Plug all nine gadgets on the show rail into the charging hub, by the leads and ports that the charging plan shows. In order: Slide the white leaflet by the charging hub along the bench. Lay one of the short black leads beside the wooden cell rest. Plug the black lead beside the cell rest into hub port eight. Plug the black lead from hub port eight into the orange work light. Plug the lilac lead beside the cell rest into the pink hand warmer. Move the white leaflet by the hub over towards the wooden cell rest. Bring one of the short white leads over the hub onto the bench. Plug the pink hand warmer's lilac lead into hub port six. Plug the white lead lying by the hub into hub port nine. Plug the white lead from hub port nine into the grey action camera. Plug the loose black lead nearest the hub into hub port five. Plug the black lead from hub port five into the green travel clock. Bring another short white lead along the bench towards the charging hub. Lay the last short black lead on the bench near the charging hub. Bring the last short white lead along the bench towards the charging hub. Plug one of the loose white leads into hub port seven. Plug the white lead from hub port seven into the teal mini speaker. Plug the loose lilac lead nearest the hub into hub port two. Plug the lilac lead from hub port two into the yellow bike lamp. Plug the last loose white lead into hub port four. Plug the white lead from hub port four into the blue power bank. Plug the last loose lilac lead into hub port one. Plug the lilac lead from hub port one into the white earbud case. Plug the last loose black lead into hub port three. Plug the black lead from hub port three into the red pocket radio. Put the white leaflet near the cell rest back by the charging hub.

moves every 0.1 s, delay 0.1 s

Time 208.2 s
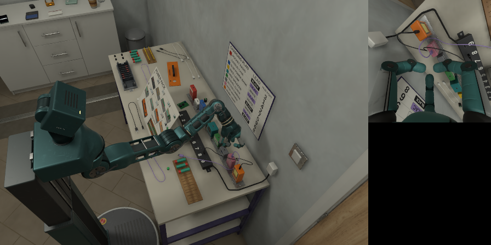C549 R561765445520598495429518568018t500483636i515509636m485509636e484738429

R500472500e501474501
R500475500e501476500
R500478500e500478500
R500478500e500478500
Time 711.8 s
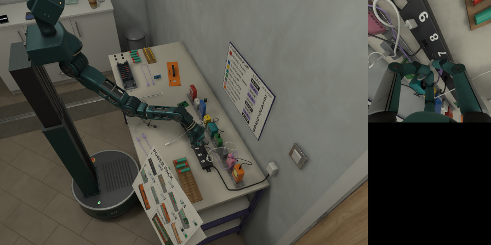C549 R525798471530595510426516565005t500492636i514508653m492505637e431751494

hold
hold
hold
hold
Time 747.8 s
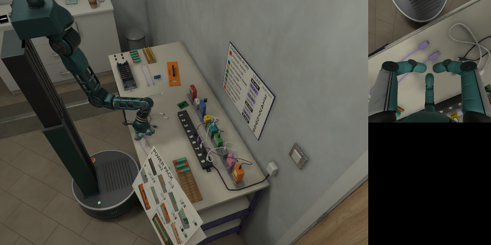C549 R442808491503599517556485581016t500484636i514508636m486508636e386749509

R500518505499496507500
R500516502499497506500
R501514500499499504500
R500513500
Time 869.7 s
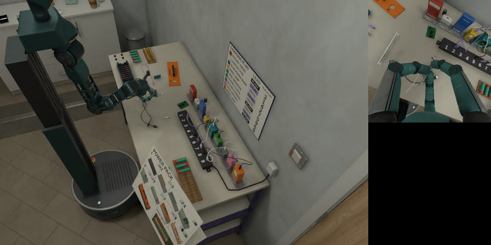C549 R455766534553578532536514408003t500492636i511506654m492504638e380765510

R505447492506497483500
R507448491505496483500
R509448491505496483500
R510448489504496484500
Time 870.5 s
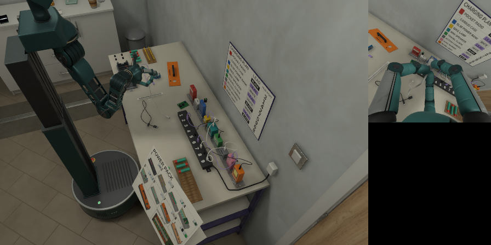C549 R461722526577542548551505414003t500492636i511506654m492504638e399758496

R505459474500500488500
R504462471499501489500
R502466467499502490500
R500469465499502491500
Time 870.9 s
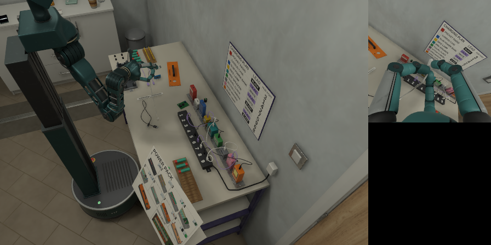C549 R463704515583528548552496414003t500492636i511506654m492504638e408750484

R498474465498503492500
R498479466498504492500
R498487468497504492500
R498493470496504491500
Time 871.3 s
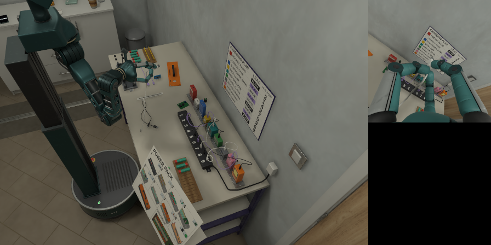C549 R463693500587519545547487413003t500492636i511506654m492504638e408744472

R500499472495504490500
R502503475495504489500
R505508479494504488500
R507512483492504487500
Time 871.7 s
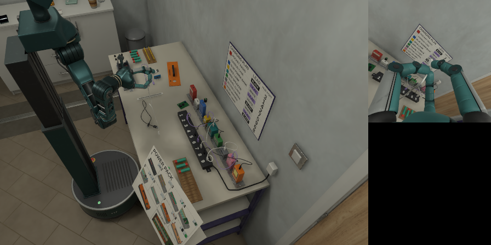C549 R463691488592509539540476412003t500492636i511506654m492504638e403744468

R510517488490503486500
R513520493488502485500
R515525498485501485500
R517528502482501485500
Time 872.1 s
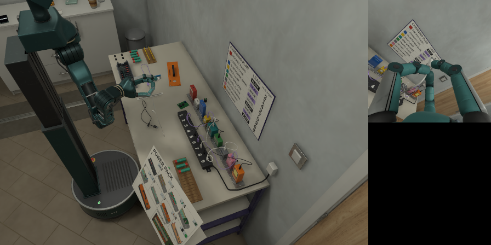C549 R467698482593495535530457415003t500492636i511506654m492504638e398750473

R518532505479499485500
R519535508477497486500
R520537509475496488500
R521537510474495489500
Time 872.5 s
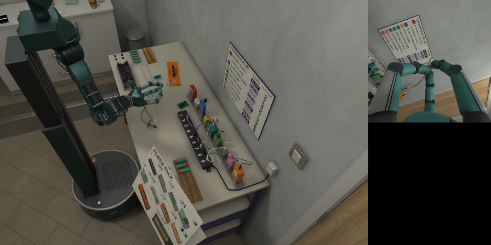C549 R474710484591485540519429432003t500492636i511506654m492504638e395755482

R522537511472493490500
R523537512471491490500
R524536513470489491500
R525537513469488493500
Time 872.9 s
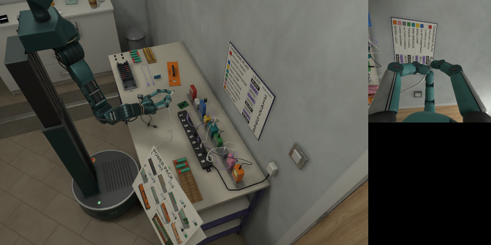C549 R483726489584490554510407466003t500492636i510506654m492505638e397756486

R525536512468488494500
R524535512468487494500
R523534512468486494500
R523534511468486495500
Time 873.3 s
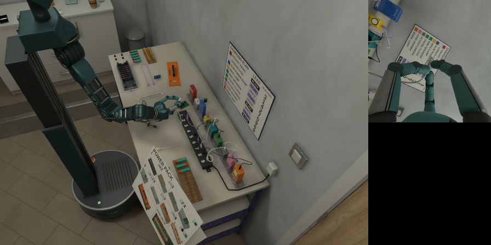C549 R493742495572509569503401511003t500492636i510506654m492505638e405753488

R523533510468485495500
R522533510467485495500
R520533509468485495500
R518533509468484495500
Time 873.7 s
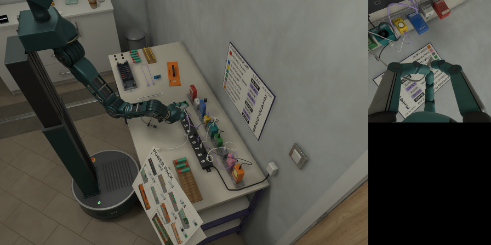C549 R502758499558537573488416553003t500492636i510506653m492505638e413750491

R517533508468483495500
R515533507468483495500
R513533506469483495500
R511530505472484496500
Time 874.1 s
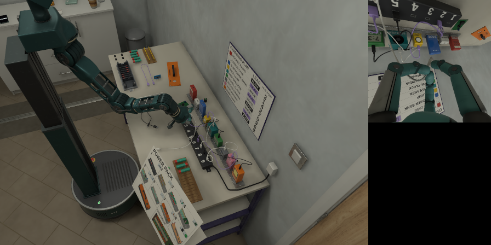C549 R509773502544565562466448579003t500492636i510506653m492505638e418748497

R506519503482490497500
hold
hold
hold
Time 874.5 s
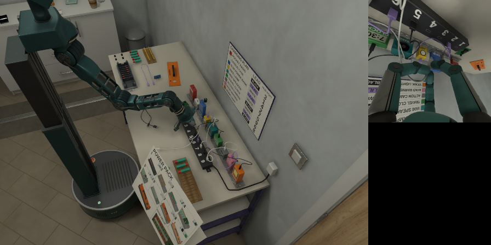C549 R512782503538579549452472583003t500492636i510506653m492505638e419748502

hold
R501500500
R501501500499500500500
R502508501493496499500
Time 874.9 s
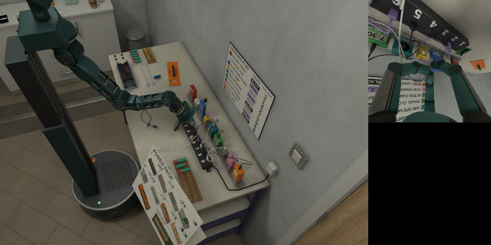C549 R512782503538579549452472583003t500492636i510506653m492505638e419748502

R504517502483489498500
R504523503478486498500
R503522503479486498500
R502520503482487498500
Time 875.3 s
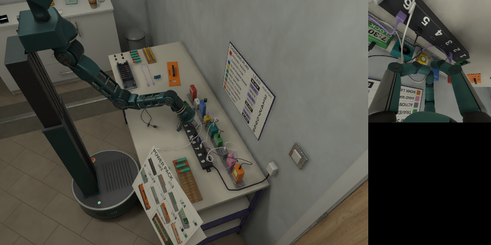C549 R513788503534586537442489580003t500492636i510506653m492505638e419748505

R501518502484489499500
R500514501486491499500
R499511501489492499500
R499509500492494499500
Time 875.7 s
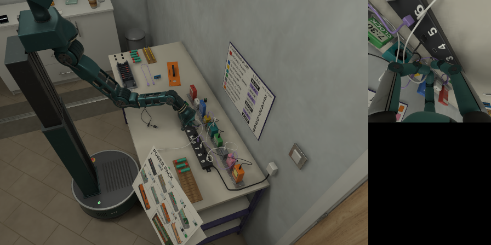C549 R513795503531593521429508570003t500492636i510506653m492505638e418749508

R499507500495496499500
hold
R500501500
hold
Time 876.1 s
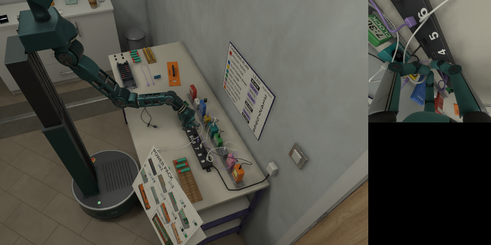C549 R513798503531594515425514564003t500492636i510506653m492505638e416750509

R500500500499500500500
hold
R500500500500500500500
R500500500
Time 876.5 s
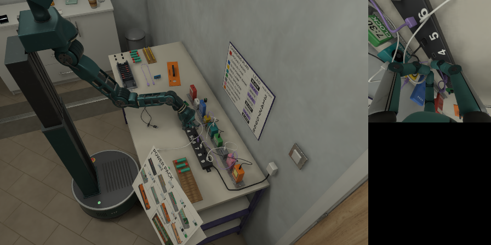C549 R513798503531594514425515564003t500492636i510506653m492505638e416750510

hold
hold
R500501500500499501500
R501503500501497503500
R501505500501497505500
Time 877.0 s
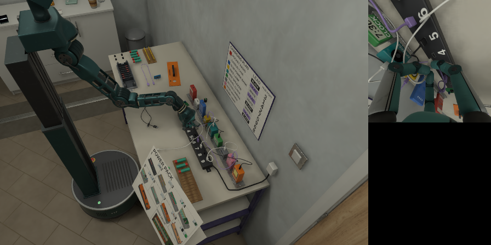C549 R513799503530594515424514563003t500492636i510506653m492505638e417750509

R502505500501497505500
R501505500500497503500
R500505500
R500505500
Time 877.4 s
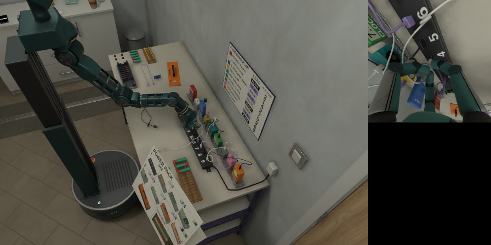C549 R513801503523596517420509560003t500492636i510506653m492505638e420748508

R500505500
R500505500
R500507500
R499510500
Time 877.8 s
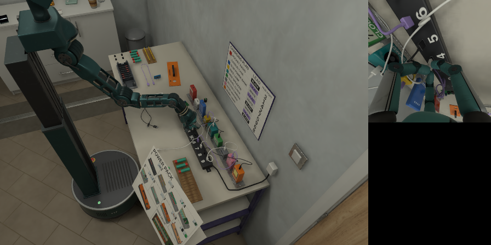C549 R513803503524596517420509560003t500492636i510506653m492505638e420748508

R499513500
R498515500i503502498
R498516500i507504499
R497517500i508504499
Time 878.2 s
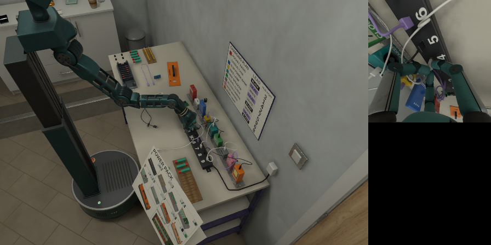C549 R514804503525595517421510560004t500492635i512507652m492505637e420747508

Ri504502500
Ri498499500
Ri496498501
hold
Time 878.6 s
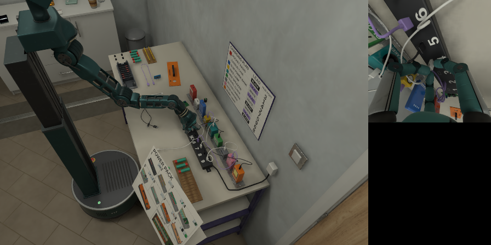C549 R514805503526595517421511560007t500492635i516509652m492505636e420748508

R497509501
R498504501
R499500501
R499498501
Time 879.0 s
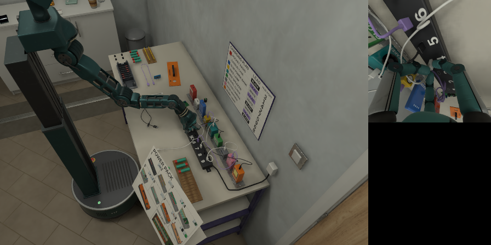C549 R514805503524595517421510560005t500492635i513508653m492505637e420748508

R499497501i499499500
R499496501
hold
hold
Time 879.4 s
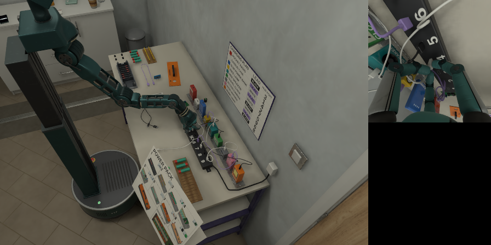C549 R514804503523596517420509560004t500492636i512507653m492504638e420748508

R500499501t500506494i500500496m510494489
Rt500488501i504502486m491505498
Rt500486501i505503486m490506498
Rt500486502i505503491m489506499
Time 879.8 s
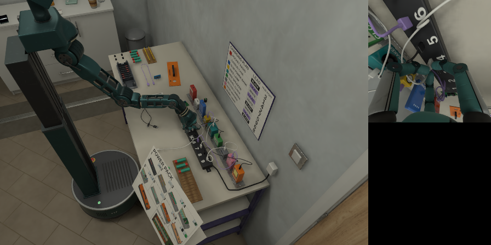C549 R514804503524596517420509560009t500488635i512507644m490506636e420748508

R499499499t500496501i502501495m496503501
R499498499t500502500m501500501
R498494498t500504500
R496489498
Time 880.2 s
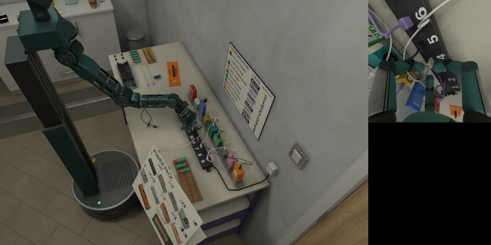C549 R513803503524596517420509560021t500480637i515509637m483510636e420748508

R494481496
R493474495
R492469494
R492469494
